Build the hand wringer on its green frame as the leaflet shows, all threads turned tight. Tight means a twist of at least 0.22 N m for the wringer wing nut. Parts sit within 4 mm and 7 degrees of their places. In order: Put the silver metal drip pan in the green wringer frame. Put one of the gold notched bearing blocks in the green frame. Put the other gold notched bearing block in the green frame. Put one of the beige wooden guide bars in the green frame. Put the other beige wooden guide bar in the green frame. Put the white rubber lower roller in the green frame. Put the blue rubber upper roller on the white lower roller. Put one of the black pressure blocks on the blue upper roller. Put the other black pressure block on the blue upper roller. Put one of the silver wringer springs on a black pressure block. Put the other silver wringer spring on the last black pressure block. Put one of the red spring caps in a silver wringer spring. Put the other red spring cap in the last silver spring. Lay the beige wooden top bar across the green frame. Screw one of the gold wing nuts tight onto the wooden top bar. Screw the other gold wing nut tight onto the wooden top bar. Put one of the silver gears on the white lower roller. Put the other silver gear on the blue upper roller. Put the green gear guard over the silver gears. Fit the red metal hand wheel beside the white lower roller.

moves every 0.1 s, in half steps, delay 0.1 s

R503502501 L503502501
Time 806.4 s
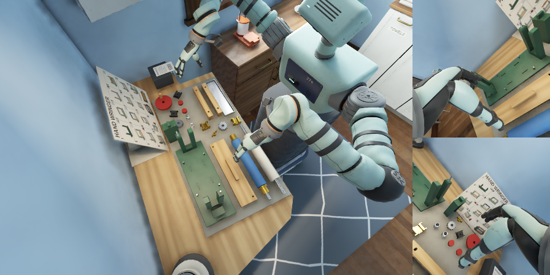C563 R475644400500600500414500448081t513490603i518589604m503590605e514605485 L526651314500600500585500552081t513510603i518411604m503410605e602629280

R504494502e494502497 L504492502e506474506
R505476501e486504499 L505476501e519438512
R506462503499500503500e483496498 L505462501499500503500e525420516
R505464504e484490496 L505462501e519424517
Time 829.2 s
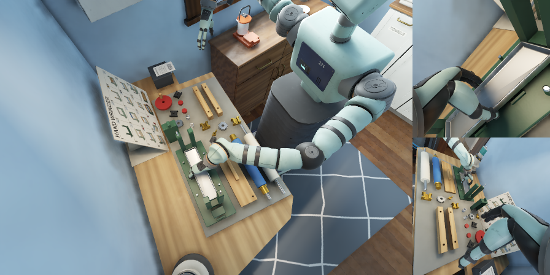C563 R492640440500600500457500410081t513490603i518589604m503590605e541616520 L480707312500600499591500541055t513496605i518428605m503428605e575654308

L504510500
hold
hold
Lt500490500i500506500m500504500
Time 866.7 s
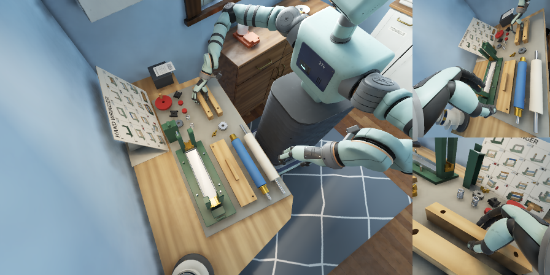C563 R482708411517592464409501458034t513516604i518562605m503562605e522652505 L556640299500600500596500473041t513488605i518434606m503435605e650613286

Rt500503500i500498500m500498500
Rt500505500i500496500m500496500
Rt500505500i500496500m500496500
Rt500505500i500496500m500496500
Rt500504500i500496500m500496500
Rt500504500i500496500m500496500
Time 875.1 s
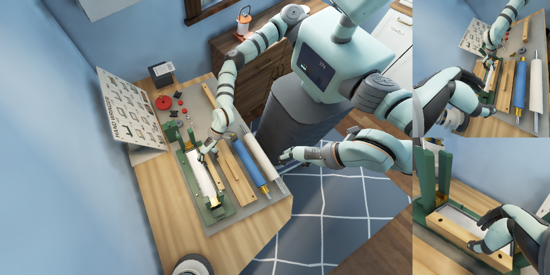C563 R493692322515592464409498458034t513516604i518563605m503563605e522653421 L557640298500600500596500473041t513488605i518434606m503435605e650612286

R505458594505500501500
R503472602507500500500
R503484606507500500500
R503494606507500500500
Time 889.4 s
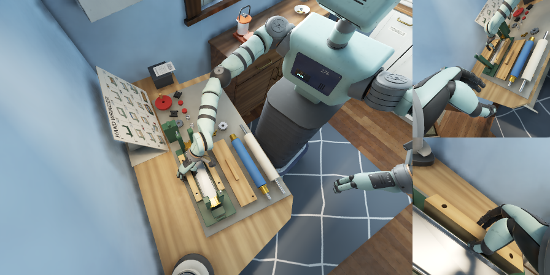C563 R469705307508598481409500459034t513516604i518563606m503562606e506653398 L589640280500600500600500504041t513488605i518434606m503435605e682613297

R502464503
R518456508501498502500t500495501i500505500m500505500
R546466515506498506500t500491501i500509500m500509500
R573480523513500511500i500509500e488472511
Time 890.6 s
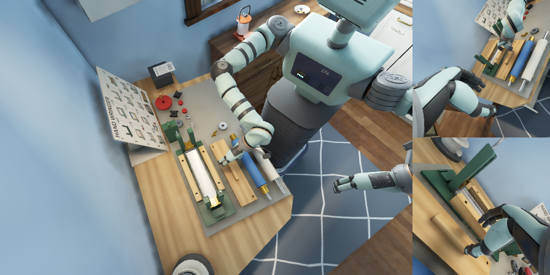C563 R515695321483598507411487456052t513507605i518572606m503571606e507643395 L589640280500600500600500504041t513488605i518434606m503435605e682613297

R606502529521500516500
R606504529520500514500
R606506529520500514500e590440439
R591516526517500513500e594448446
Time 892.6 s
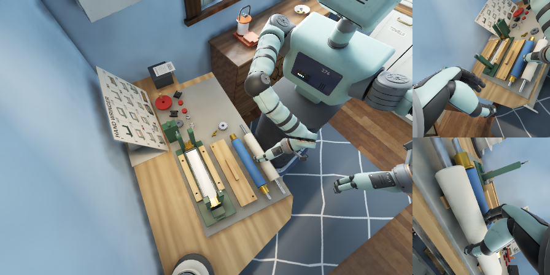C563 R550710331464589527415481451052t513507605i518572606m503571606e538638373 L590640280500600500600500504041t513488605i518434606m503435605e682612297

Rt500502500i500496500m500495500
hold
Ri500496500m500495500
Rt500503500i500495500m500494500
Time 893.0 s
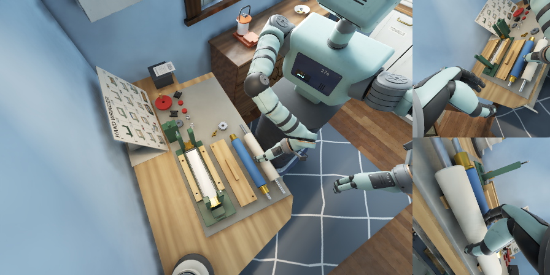C563 R550710331464589527415481451047t513508605i518569606m503567606e537639373 L589640280500600500600500504041t513488605i518434606m503435605e682613297

Ri500500499m500499500
Ri500501500
Rt500503500i500501500
Rt500504499
hold
Rt500505500
hold
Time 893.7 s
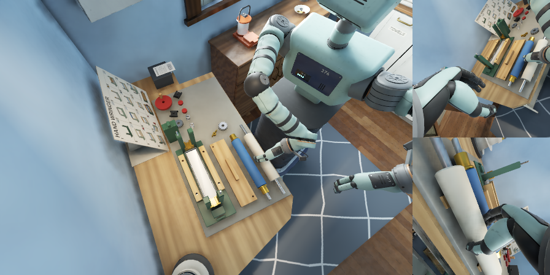C563 R550710331464589527415481451042t513514605i518569606m503568606e537639373 L589640280500600500600500504041t513488605i518434606m503435605e682613297

Rt500504500i500497500m500497499
Rt501517496i499488498m500493498
Rt502529491i499480496m500488497
R501498502t503532488i499478495m500487496
R501490502t503533488i499477495m501486496
R501478502
R501462502t502532488
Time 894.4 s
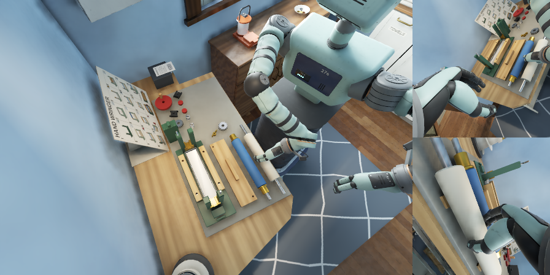C563 R550709331465589528415481451037t514517604i518567605m503566605e537638373 L589640280500600500600500504041t513488605i518434606m503435605e682613297

R502454503i500478495m500487497
R501450502
R501462502
R501482502
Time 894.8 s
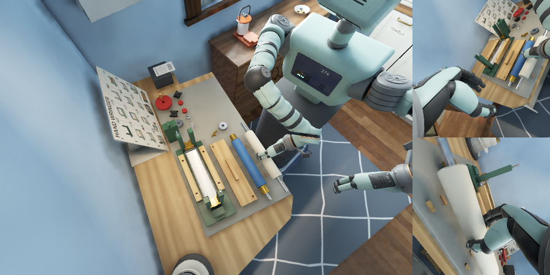C563 R550700331464589527415481451037t515516605i518566605m503565605e537630373 L589640280500600500600500504041t513488605i518434606m503435605e682613297

Rt500534487m501488497
hold
hold
hold
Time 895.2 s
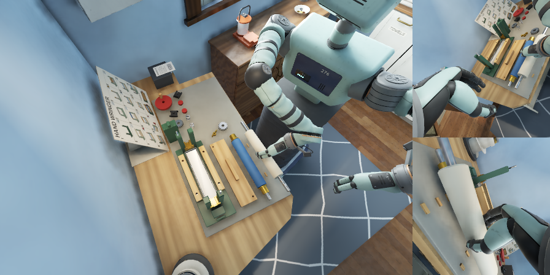C563 R550698331464589527415481451037t514516605i518566605m504565606e537629373 L589640280500600500600500504041t513488605i518434606m503435605e682613297

hold
R499498503
hold
hold
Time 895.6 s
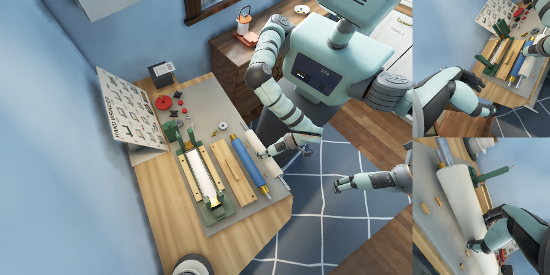C563 R550698331464589527415481451037t514516605i518566605m504565606e537629373 L589640280500600500600500504041t513488605i518434606m503435605e682613297

hold
R482468497
R463438491501502502500
R450420489
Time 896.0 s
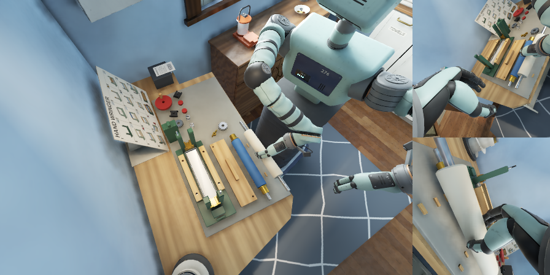C563 R549696330464589527415481451037t514516605i518566605m504565606e535627374 L589640280500600500600500504041t513488605i518434606m503435605e682613297

R446414490501500502500
R445412488501500502500e476442530
R444412486e480446530
R441414485501500502500e476462530
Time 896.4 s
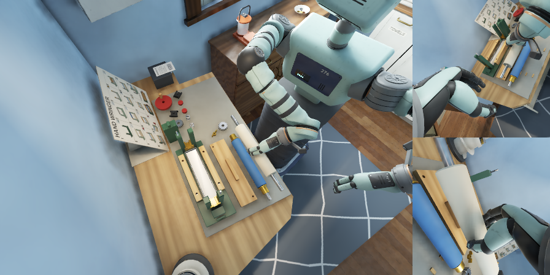C563 R537678327464589529415481452037t514516605i518566605m504565606e529616380 L589640280500600500600500504041t513488605i518434606m503435605e682613297

R436416486502500503500
R431424484
R426432483500502504500
R416448481
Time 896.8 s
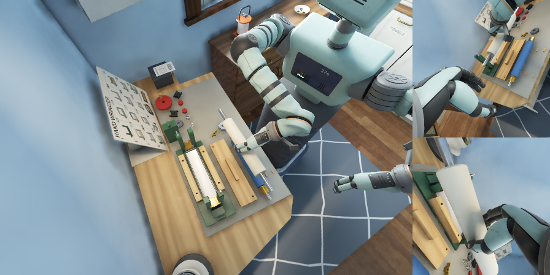C563 R522660323463588530415481452037t514516605i518566605m504565606e523610386 L589640280500600500600500504041t513488605i518434606m503435605e682613297

R409462478500500504500
R405482478502500503500
R404498477e485552495
R405514478500500504500
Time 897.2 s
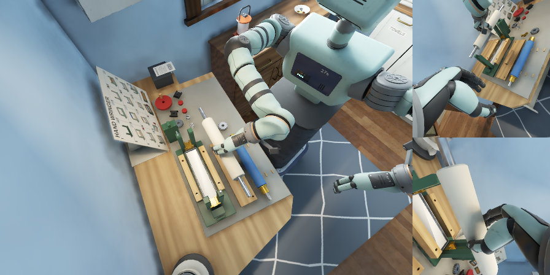C563 R502652317462587532414480452037t514516605i518566605m504565606e519614387 L589640280500600500600500504041t513488605i518434606m503435605e682613297

R411530482
R440544488
R472548495
R493532500
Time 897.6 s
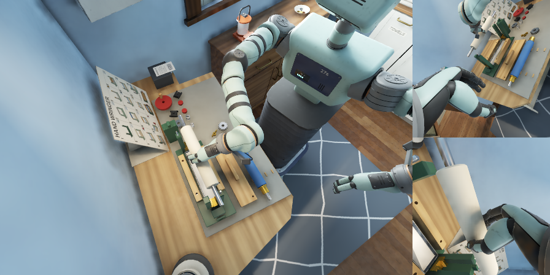C563 R483658312461586533414480453037t513516605i518566605m504565606e518625385 L589640280500600500600500504041t513488605i518434606m503435605e682613297

R501510502499500503500
hold
hold
R503498505
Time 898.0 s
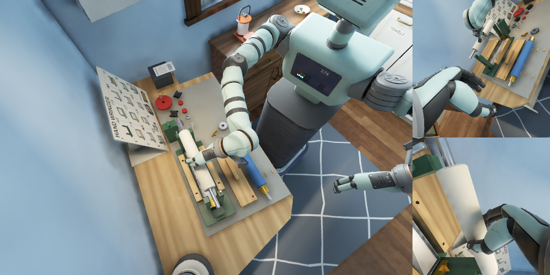C563 R482663311460586533414479453037t513516605i518566605m504565606e518628384 L589640280500600500600500504041t513488605i518434606m503435605e682613298

R503498505
R503500505
R505504504
R505506504
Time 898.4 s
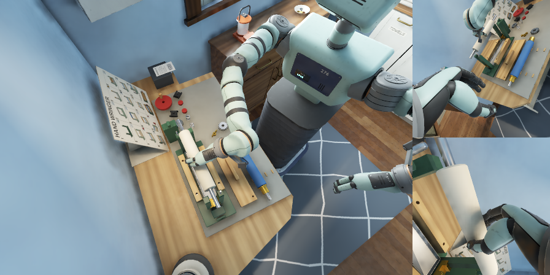C563 R482663312460586533415478453037t513516605i518566605m504565606e518628384 L589640280500600500600500504041t513488605i518434606m503435605e682613297

R503506505
R503506505
R503506505
R505508504
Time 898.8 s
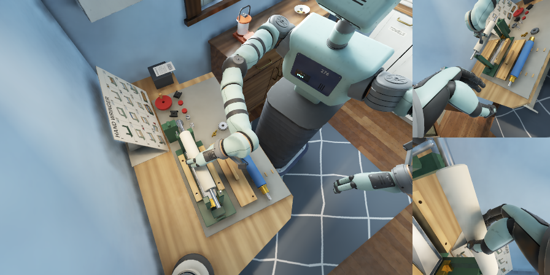C563 R482665312460586533415478453037t513516605i518566605m504565606e518629384 L589640280500600500600500504041t513488605i518434606m503435605e682613297

R505508504
R503508505
R503506505
R502508503
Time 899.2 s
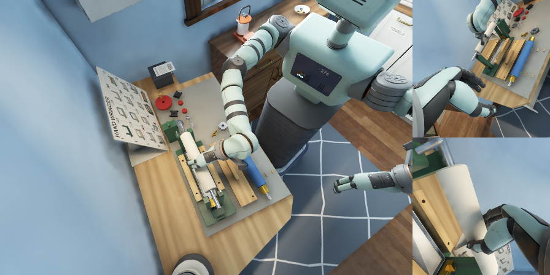C563 R482668312460586533415478453037t513516605i518566605m504565606e518631384 L589640280500600500600500504041t513488605i518434606m503435605e682613297

R504510502
R505518504
R503530505
R502542503
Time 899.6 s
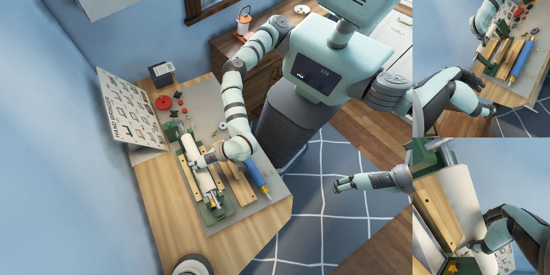C563 R482671311460586533415478453037t513516605i518566605m504565606e518632384 L589640280500600500600500504041t513488605i518434606m503435605e682613297

R502550503
R503554505
R501552506
R502554503
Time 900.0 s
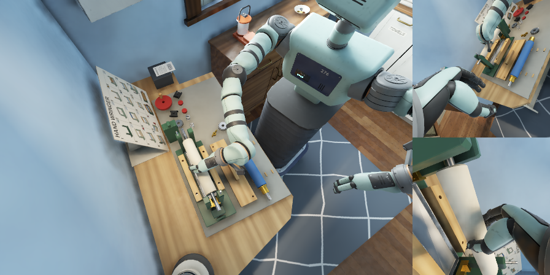C563 R482683311460586533415478453037t513516605i518566605m504565606e518639383 L589640280500600500600500504041t513488605i518434606m503435605e682613297

R502552503e516522491
R502546503e516518488
R502538503e516518491
R505530504e511516491
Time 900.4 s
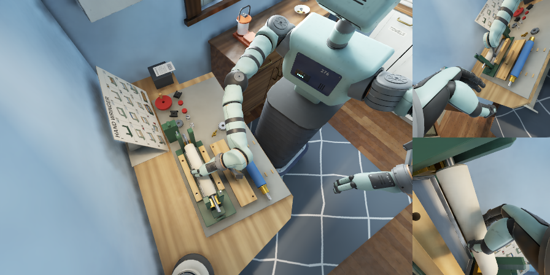C563 R482695311460586533414478453037t513516605i518566605m504565606e521645382 L589640280500600500600500504041t513488605i518434606m503435605e682612298

R503520505e506510494
R502512503e508504493
R502502503
hold
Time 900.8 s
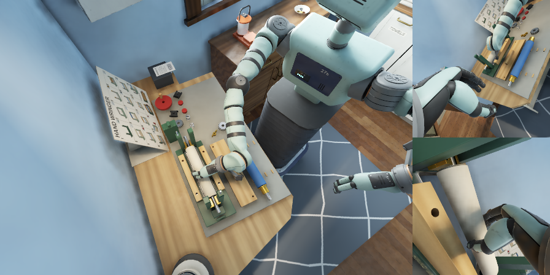C563 R482700311460586533414478453037t513516605i518566605m504565606e522648381 L589640280500600500600500504041t513488605i518434606m503435605e682612297

hold
hold
R500504504t501518496i500489499m500493499
Rt501500500i500499500m500499500
Rt500499500i500501500m500501500
